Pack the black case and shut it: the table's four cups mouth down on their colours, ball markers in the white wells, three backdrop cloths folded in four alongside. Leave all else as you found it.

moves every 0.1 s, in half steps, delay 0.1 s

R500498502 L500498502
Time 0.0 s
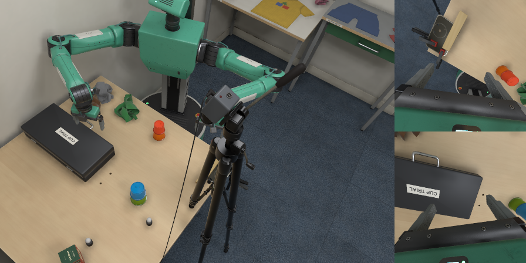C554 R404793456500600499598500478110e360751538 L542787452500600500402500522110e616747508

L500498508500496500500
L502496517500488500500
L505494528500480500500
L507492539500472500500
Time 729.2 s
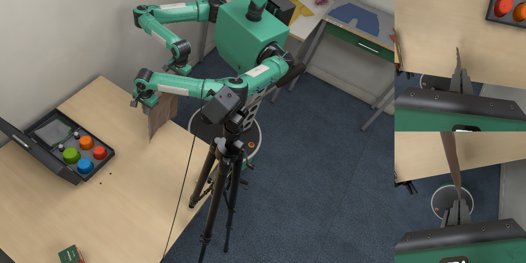C554 R503781524500600500418500557002e453741601 L467780471500600500418500557002e559715454

L499498498
L499498498
L500498498
L500498498
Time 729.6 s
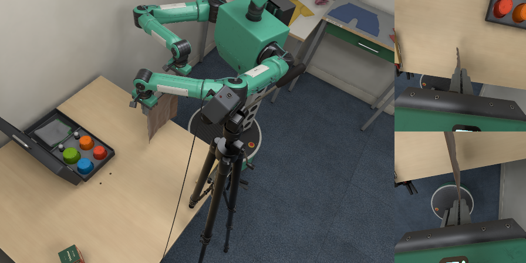C554 R503781524500600500418500557002e453741601 L467780471500600500418500557002e559715454

L500498498
L500498498
L499498498
L499498498
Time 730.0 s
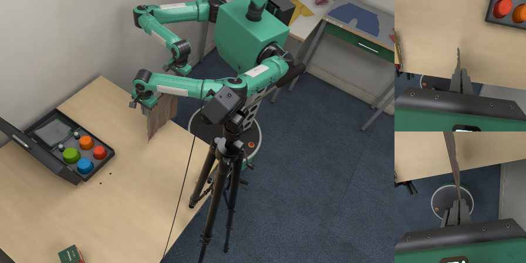C554 R503781524500600500418500557002e453741601 L466780470500600500418500557002e558715454

L499498498
L501498496
L503498503
hold
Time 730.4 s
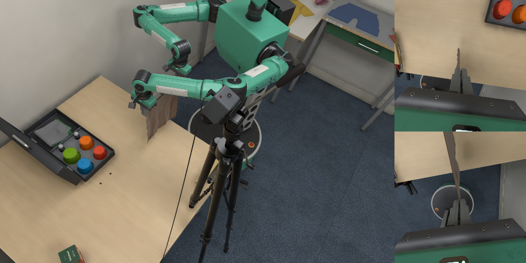C554 R503781524500600500418500557002e453741601 L466780470500600500418500557002e558716455

hold
hold
hold
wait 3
R499508498 L499506498
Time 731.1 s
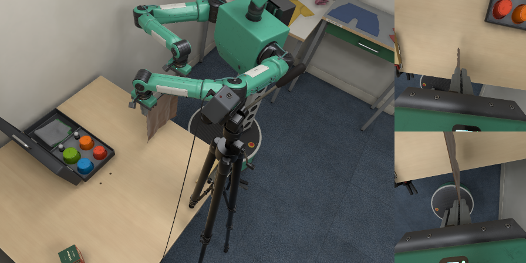C554 R503781524500600500418500557002e453741601 L466780470500600500418500557002e558716455

R498518493 L498516493
R501526488 L501526488
R510528484 L508530484502500500500
R521528481 L521528481
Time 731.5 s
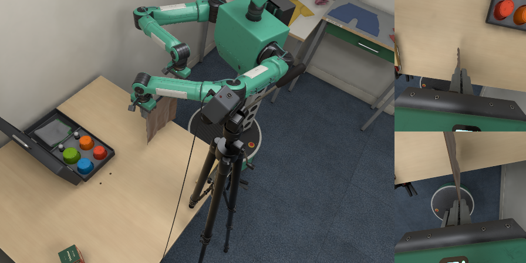C554 R503786522500600500418500557002e454744599 L466785468500600500418500557002e558719454

R530526479 L532526479
R534524480 L536524480
R536524480 L534524480
R534524480 L532524479
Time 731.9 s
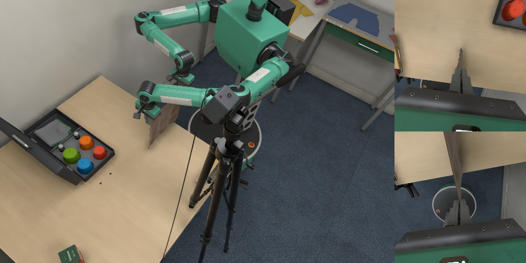C554 R509792517500600500418500557002e457747592 L472791463500600501418499557002e564721448

R534524480 L534524480
R532524479 L534524480
R532524479 L534524480
R533526482 L534524480
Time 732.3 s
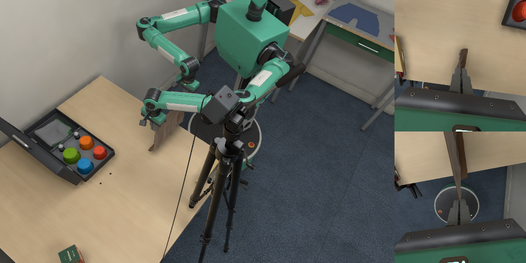C554 R516797512500600500418500557002e460750585 L479797458500600501418499557002e570723444

R533526482 L533524482
R532526481 L532526481
R532526481 L532526481
R532526481 L532526481e519506488
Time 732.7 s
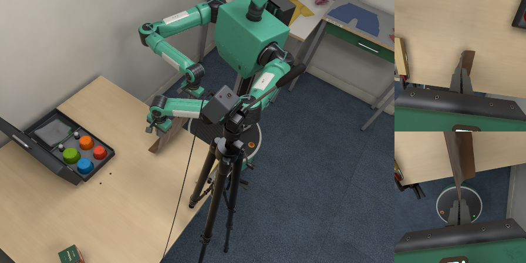C554 R522803508500600500418500557002e464754579 L485802454500600501418499557002e576725440

R533526482 L532524481e519506488
R532524479 L532522481
R532524481 L533524482
R533524482 L533524482
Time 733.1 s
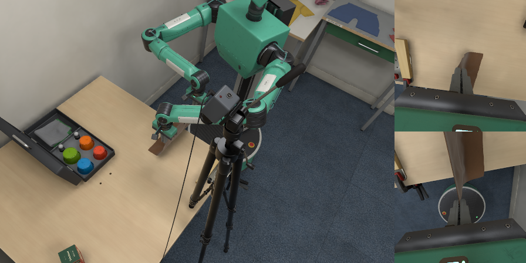C554 R529809503500600500418500557002e468757573 L492808449500600501418499557002e581726437

R533524482 L534524480
R532522479 L534522480
R532522479 L534522480
R534522480 L533522482
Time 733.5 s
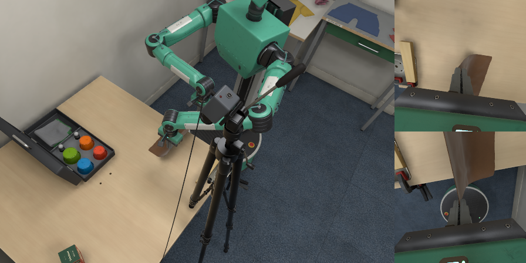C554 R536814498500600500418499557002e473760567 L499813445500600501418499557002e587729434

R534522480 L533522482
R534522480 L534522480
R533522482 L534522480
R533522482 L534522480
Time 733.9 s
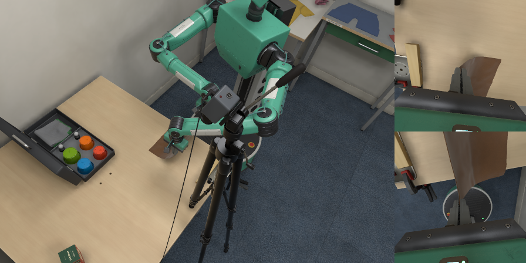C554 R543819494500600500418499557002e479763561 L506818440500600501418499557002e593731431

R532522481 L532520481
R527518482 L527516484
R521512489 L521512489
R511506497
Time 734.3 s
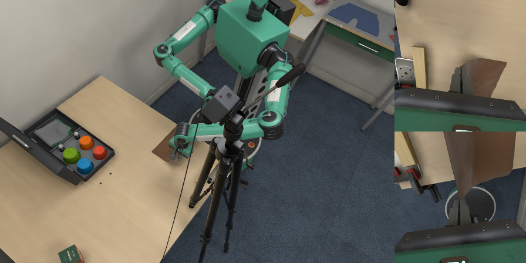C554 R548823490500600500418499557002e484765557 L511822436500600501418499557002e598733430

L504500501
hold
hold
hold
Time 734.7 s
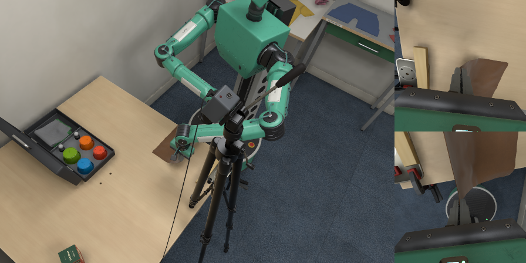C554 R549823489500600500418500557002e485765556 L512823436500600501418499557002e599733430

hold
hold
L499496504
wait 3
R495502505 L495502505
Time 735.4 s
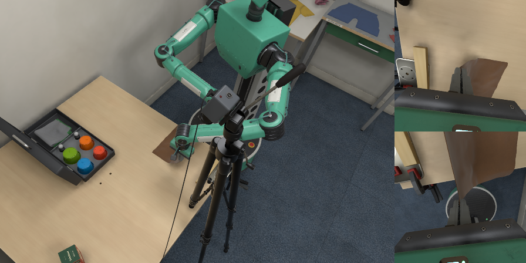C554 R549823489500600500418500557002e485765556 L511823436500600501418499557002e599733430

R489506510 L490506508
R484512515 L484512513498500500500e473504508
R482514516 L482514516
R479514517 L479516517
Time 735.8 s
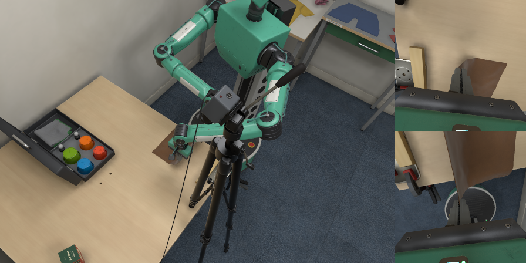C554 R546826491500600500418500557002e482766559 L508825438500600500418500557002e594734431

R479514517499500498500 L482516516498500500500
R482516516496500493500 L482516516495500495500
R482516516492500490500 L482516514492500490500
R482516516491502487500 L482516516491500487500
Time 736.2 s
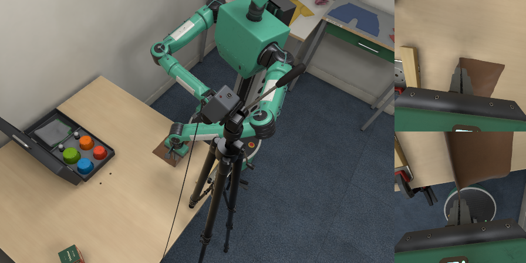C554 R542829494504600497418505557002e478769565 L504829441504600497418505557002e587736433

R484516515491502485500 L484516515491500487500
R484516515491500485500 L484516515489500487500
R484514515491500487500 L482514514489500487500
R482514516491500487500 L482512516491500487500
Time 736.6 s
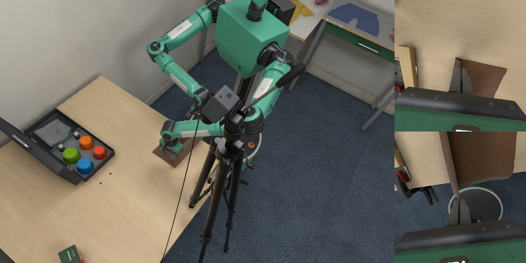C554 R538833497513599491419516557002e473774574 L501833443513599490419516556002e577737438

R482514516491500487500 L482512516491500487500
R482512516491500487500 L482512514491500487500
R482510516491500487500 L482510516491500487500
R482512516491500487500 L482510516493500488500
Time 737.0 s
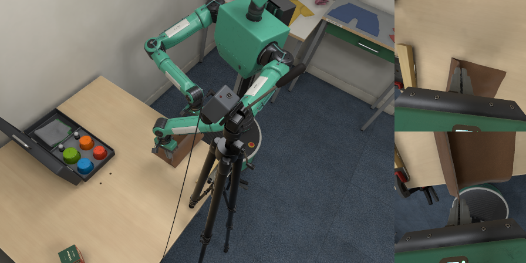C554 R534836500522596485421527555002e469777584 L497836446522596485421527554002e567740444

R482512516491500487500 L482510516491500487500
R482512516491500487500 L480510516491500487500
R482512516493500488500 L480510516490502489500
R482510516493500488500 L482512516492502490500
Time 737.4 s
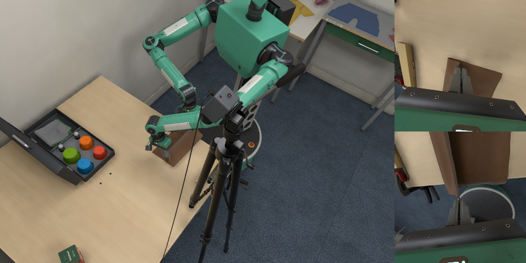C554 R529839503530593479424537553002e466781594 L492838449530593479424537553002e558743452

R482510514493500488500 L482512514490500489500
R482512516490500489500 L482510516490500489500
R480514516490500489500 L482510516491500487500
R482512516493500488500 L482510514493500488500
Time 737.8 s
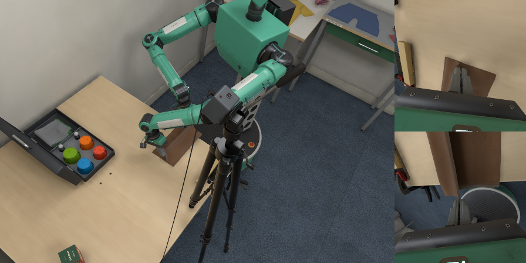C554 R525841506538589473427546550002e465784604 L488841452538589473427546550002e550748461

R482512514493500488500 L482512514492500490500
R482512514492500490500 L482514514490500489500
R482512514492500490500 L482512514490502489500
R482512516493500488500 L482512514492502490500
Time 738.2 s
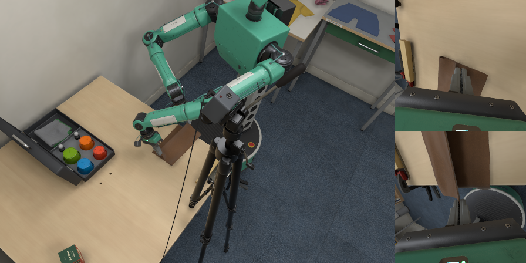C554 R521844508545584469431555548002e464787612 L484844455545584469431555547002e542755472

R482512514493500488500 L482510514492500490500
R485510511494500490500 L484508513492500492500
R491508510495500495500 L491504510493500494500
R497502505497500497500 L499502506
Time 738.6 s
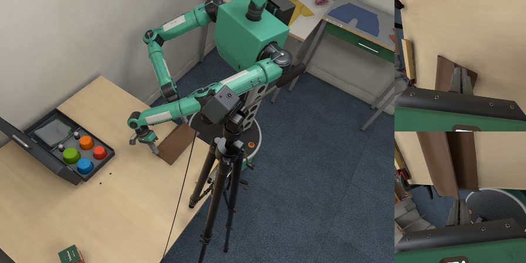C554 R517847511550579465435561545002e465789618 L480846458550579465435561545002e537763485

hold
L504498499
hold
hold
L504496501500500498500
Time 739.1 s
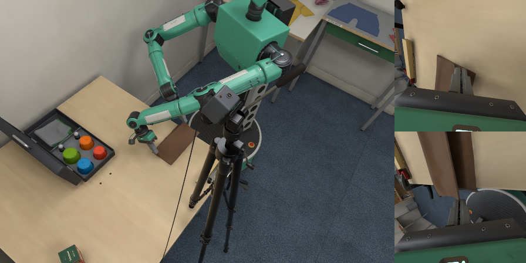C554 R517847511551579465436562545002e465789619 L480847458550579465435562544002e537763486

R504498499 L506496500
R509498498 L513498499 B502498500
R516498496 L518498494 B504495500
R520500495 L522498495 B505492499
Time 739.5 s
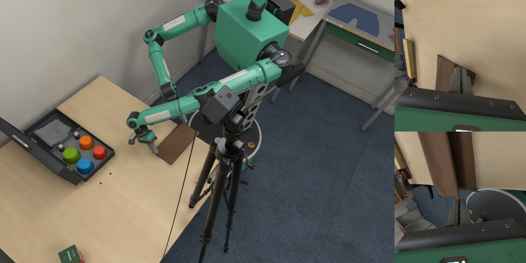C554 R518846511551579465435562545002e464789619 L480847457551578465435562544002e536763484

R524500494 L524498494 B506491499
R528498495 L531494493 B508489499
R531498491 L533496490 B509488499
R531498491 L533498490 B509488499
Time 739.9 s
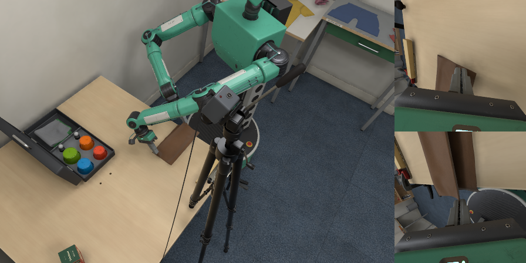C554 R517847511550579465436562545002e460791618 L480847458551578464436562545002e534758477

R531498491 L531498491 B509489499
R527498492 L529496491 B508489499
R524498494 L527496492 B507490499
R520498495 L521498497500498500500 B505493500
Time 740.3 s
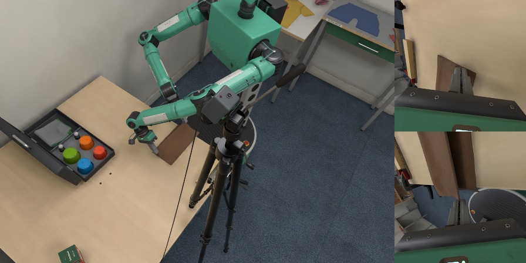C554 R517847511550579465436562546002e456792617 L480847458551578464436562545002e532755473

R516498496 L515498498 B504495500
hold
L504498499
hold
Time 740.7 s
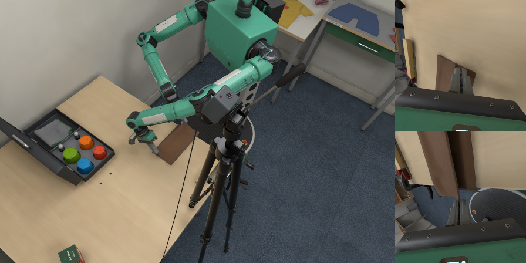C554 R517847511551579465436562545002e455793616 L480847458551578465435562544002e532755471

hold
hold
R500500502499500498500 L500498502499500498500
R497500503495500495500 L499500504495500495500
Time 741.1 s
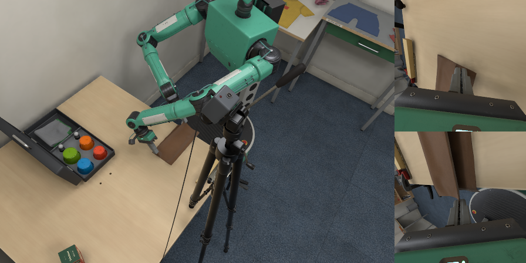C554 R517847511551579464436562545002e455793616 L480847458551578465435562544002e531755472

R495500505492500490500 L498500508494500490500
R493502504491500487500 L496500507493502488500
R493502504491500487500 L494500507491502487500
R493500504491500487500 L496502507490500489500
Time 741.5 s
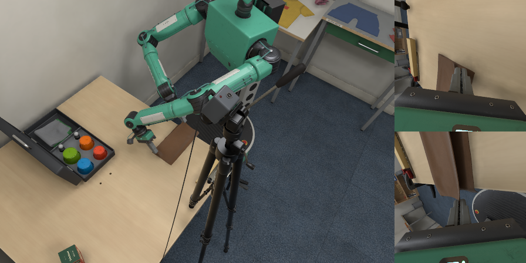C554 R516847512556573461441569542002e456795621 L479847459556573461440568542002e528759479

R495500503492500490500 L498502508492500490500
R498502501494500492500 L499498506494500492500
R498500501
hold
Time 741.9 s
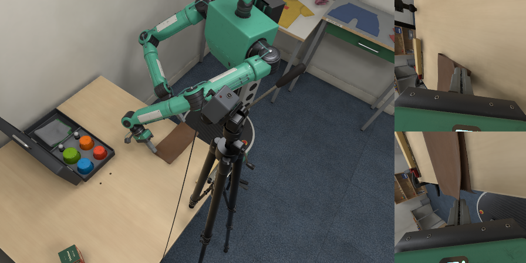C554 R514848512561567457445574538002e457797625 L478848460561567458445574538002e525763486

hold
hold
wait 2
L504498499
hold
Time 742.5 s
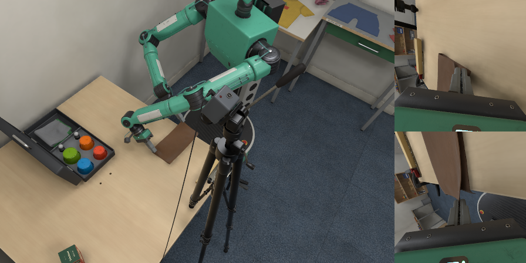C554 R514848512561567457445574538002e457797625 L478848460561567458445574538002e525763485

L504498499
hold
hold
R504498501500498500513 L504498501500500500513
hold
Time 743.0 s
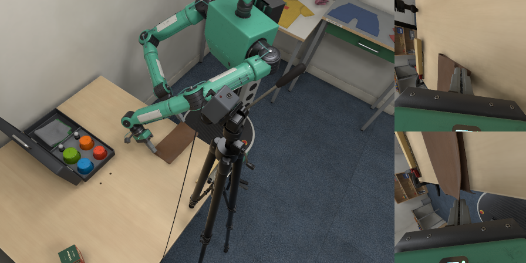C554 R514848512561567457445574538015e457797625 L478848460561567458445574538004e525763485

hold
R502498499 L504496501500502500500
hold
L503496503
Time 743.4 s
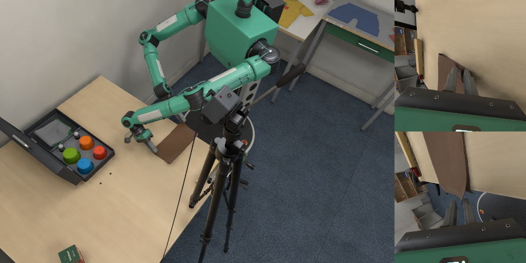C554 R514847512561567458445574538015e457797624 L478847460561567457445574539015e525763485

R499498504 L499498504
R494498507 L494496507
R489496510502500500500 L491496510
R487496511 L489496512501500502500
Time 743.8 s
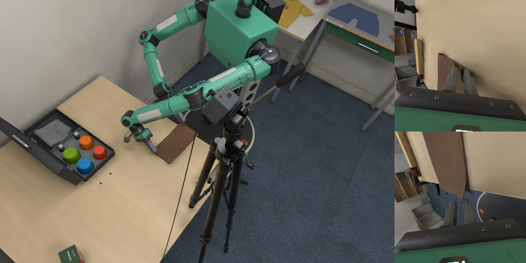C554 R513847513561567458445574538015e457796626 L477847461561567457445574538015e525764487

R487496511501500502500 L486496513
R487496511503500505500 L487494511501500502500
R485494511 L489494512503500503500
R485494511503500503500 L489492510503500505500e497512512
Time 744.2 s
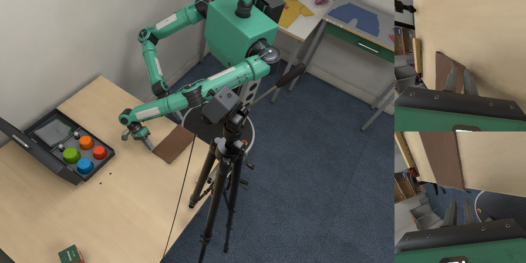C554 R510847516560569459443572539015e455794628 L473847463560569459444573540015e523765491

R487490509503500505500 L489490512503500505500
R490488508503500505500 L491486510503500505500
R492486508503500505500 L492482508503500505500
R492486508505500505500 L494482507505500505500
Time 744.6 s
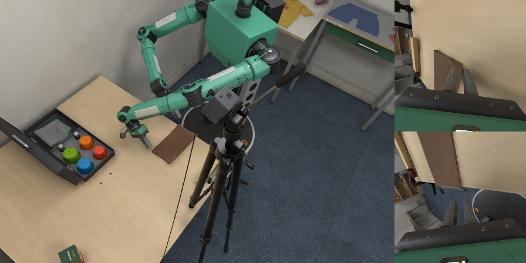C554 R507845518558572460441570541015e453792629 L470844465557571460441570541015e523764490

R490484508504500507500 L494484509505500505500
R490482508 L492484508502500507500
R494486507503500505500 L494486507503500505500
R495490505 L497488503503500505500
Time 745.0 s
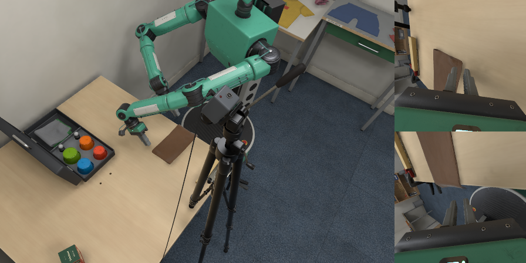C554 R505842519555575462439567543015e451789629 L468842467555575462439567543015e523760488

R500494502 L501494502
hold
hold
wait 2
R502498499
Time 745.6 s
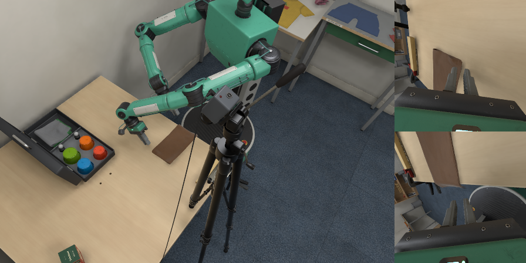C554 R504841519554575463438566543015e451788629 L468841467554576462438566543015e523760487

hold
R502498499
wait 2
R504498501500500502503 L512482495502498507504
R504494501500500502506 L523462491507496514509
R506492501502502500500 L533440484513494524500
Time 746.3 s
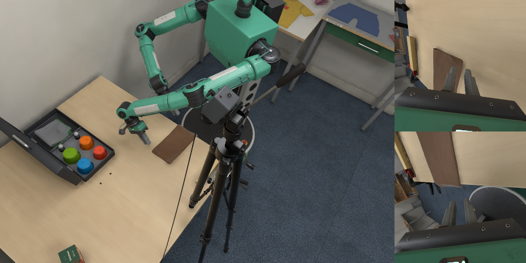C554 R504841519554575462438566543021e451788629 L470838466551578464435562544024e526754479

R507490504502504500500 L542430482515492529506
R507490506 L545424478517490531500
R507490506500502502505 L546426481517488531500
R505490505500504502500 L548436481514484526500
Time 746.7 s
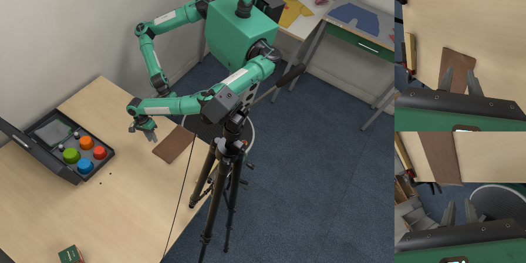C554 R505839520553576462439565545026e451787630 L478824462534591476421542545030e544738456

R505490505500504500503 L550446480511478523500
R505490505500504500500 L551456478509472521500
R507490506500502502503 L551460476509470521500
R507490506500502502500 L554462474508470518500
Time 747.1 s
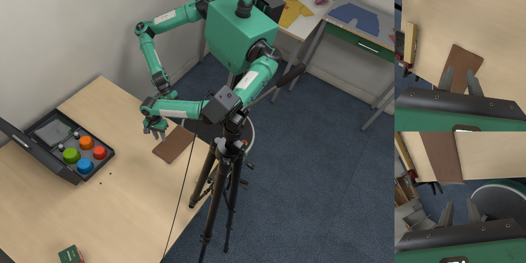C554 R506837521551576460439565546032e450787631 L488814457522597487409525532030e563731443

R505490505500502500503 L553462476508472518500
R505490505500504500500 L553462476507472520500
R505490505500504502503 L553462476507472520500
R505490505 L555464479508472518500
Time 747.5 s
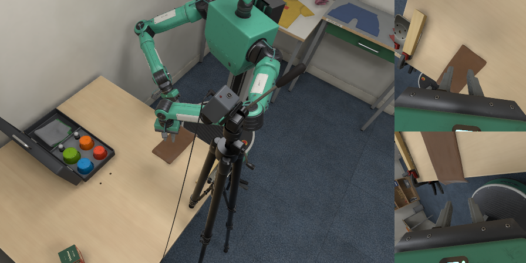C554 R507835522550576459440564547038e450786632 L499807452509599495401510514030e582728435

R505490505500502500503 L556468481508470518500
R507490506500504500500 L550476488505468514500
R505490505500504500503 L545482493503466505500
R504490507 L542488498500466500500e536494497
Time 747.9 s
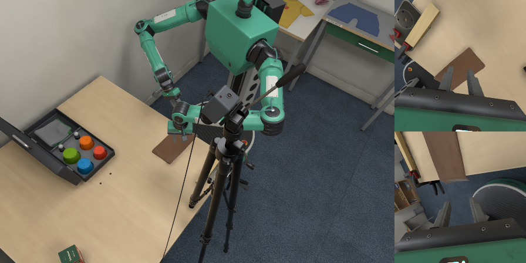C554 R508833523549577458441564549044e450786633 L510801449500600500400500491030e600728431

R502490507500502502503 L543490501500466500500e540490498
R504490507500504502500 L545492503500466500500
R506490508500504502503 L545492503500464500500
R507490506 L545494503500464498500
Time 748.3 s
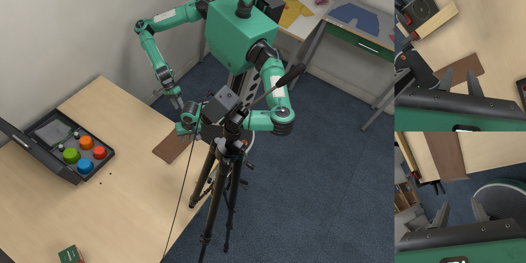C554 R509832524547577457441564550050e449785634 L519800449500600500406500466030e609727431

R505490505498502500500 L545494503500466498500
R503490505500504500500 L545494503500466500500
R504490507500504500504 L542494504500466500500
R505490505e496492501 L536494503500470500500
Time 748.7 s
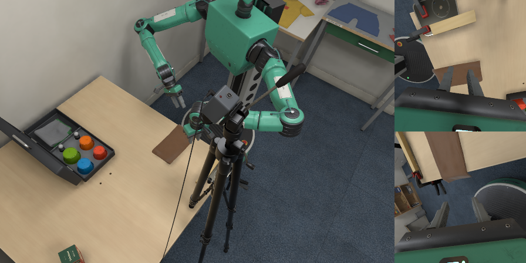C554 R510830525546577456442564551054e449785635 L528799449500600500417500444030e618727431

R503494505500502500500 L528494503500478498500
R501496502 L516496502500488498500
L505498503
hold
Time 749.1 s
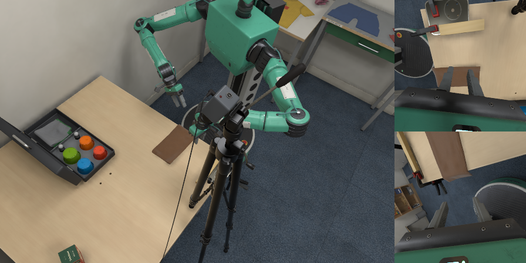C554 R510829525546577455443564552054e449784635 L531799449500600501424501435030e622728431

hold
hold
hold
R499498506 L499498504
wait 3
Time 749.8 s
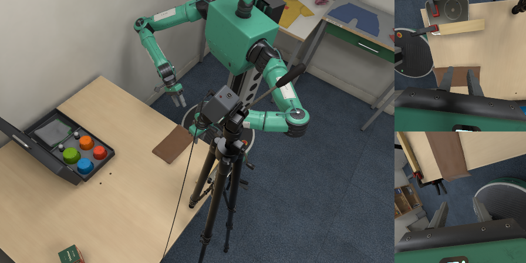C554 R510829526546577455443564552054e449784636 L531799449500600501424501435030e621728431

hold
R504500499498500500500
R512500495495500497500
R524498487490498491500
R535498482487498486500e508516492
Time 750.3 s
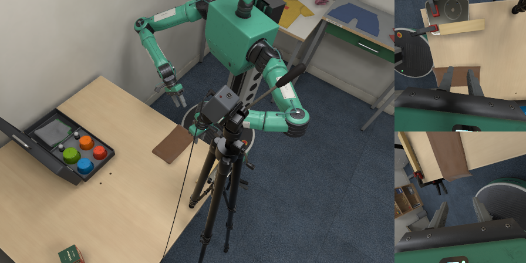C554 R511829525547575454444566550054e450786636 L531799449500600501424501435030e621728431

R548496475482498481500e513520491
R553492468477500478500e517528490
R561490462471502474500e523538491
R562488458468506473500e527544490
